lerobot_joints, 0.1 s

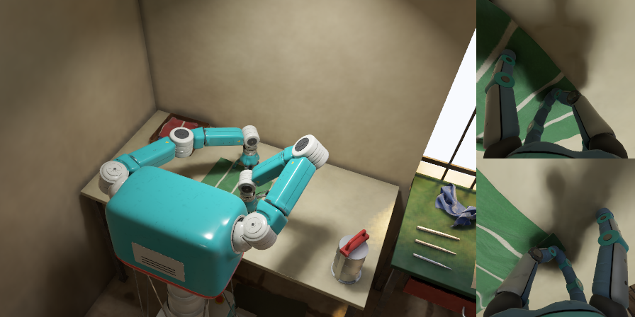R joints 114 40 -118 131 -95 47 109, 306 -129 13, 1 -1 -100, -100 0 -1, 0, tips 0 -2 122, 76 0 122, 0 5 123, -76 0 122. L joints 91 4 -79 41 -91 82 54, 540 -37 12, -1 0 -100, 100 0 -1, 0, tips 0 0 122, 76 0 122, 0 -7 123, -76 0 122. Torso joints 335. Base. Camera -716 -554 1460, 64 29 -71, 41 -91 0
{"right_j1.pos": 113.6, "right_j2.pos": 39.6, "right_j3.pos": -118.1, "right_j4.pos": 131.0, "right_j5.pos": -95.3, "right_j6.pos": 47.1, "right_j7.pos": 108.6, "right_grip.pos": 0, "right_thumb_x.pos": 0.0, "right_thumb_y.pos": -1.9, "right_thumb_z.pos": 122.1, "right_index_x.pos": 75.8, "right_index_y.pos": 0.0, "right_index_z.pos": 121.7, "right_middle_x.pos": 0.0, "right_middle_y.pos": 4.9, "right_middle_z.pos": 122.8, "right_ring_x.pos": -75.7, "right_ring_y.pos": 0.0, "right_ring_z.pos": 121.5, "left_j1.pos": 91.0, "left_j2.pos": 3.8, "left_j3.pos": -78.6, "left_j4.pos": 40.7, "left_j5.pos": -90.7, "left_j6.pos": 81.7, "left_j7.pos": 54.2, "left_grip.pos": 0, "left_thumb_x.pos": 0.0, "left_thumb_y.pos": 0.3, "left_thumb_z.pos": 122.3, "left_index_x.pos": 75.8, "left_index_y.pos": 0.0, "left_index_z.pos": 122.1, "left_middle_x.pos": 0.0, "left_middle_y.pos": -6.6, "left_middle_z.pos": 122.6, "left_ring_x.pos": -75.5, "left_ring_y.pos": 0.0, "left_ring_z.pos": 121.7, "t1.pos": 335.2, "forward.pos": 0.0, "left.pos": 0.0, "turn_left.pos": 0.0}

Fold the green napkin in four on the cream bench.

{"right_j1.pos": 113.4, "right_j2.pos": 39.6, "right_j3.pos": -118.2, "right_j4.pos": 130.8, "right_j5.pos": -95.4, "right_j6.pos": 47.1, "right_j7.pos": 108.5, "right_grip.pos": 0, "right_thumb_x.pos": 0.0, "right_thumb_y.pos": 18.8, "right_thumb_z.pos": 106.5, "right_index_x.pos": 75.7, "right_index_y.pos": 0.0, "right_index_z.pos": 121.7, "right_middle_x.pos": 0.0, "right_middle_y.pos": -25.5, "right_middle_z.pos": 97.4, "right_ring_x.pos": -75.4, "right_ring_y.pos": 0.0, "right_ring_z.pos": 121.6, "left_j1.pos": 91.0, "left_j2.pos": 2.1, "left_j3.pos": -78.5, "left_j4.pos": 36.0, "left_j5.pos": -90.6, "left_j6.pos": 81.5, "left_j7.pos": 51.2, "left_grip.pos": 0, "left_thumb_x.pos": 0.0, "left_thumb_y.pos": -20.3, "left_thumb_z.pos": 106.8, "left_index_x.pos": 76.0, "left_index_y.pos": 0.0, "left_index_z.pos": 121.7, "left_middle_x.pos": 0.0, "left_middle_y.pos": 23.4, "left_middle_z.pos": 98.8, "left_ring_x.pos": -75.6, "left_ring_y.pos": 0.0, "left_ring_z.pos": 121.7, "t1.pos": 334.9, "forward.pos": 0.0, "left.pos": 0.0, "turn_left.pos": 0.0}
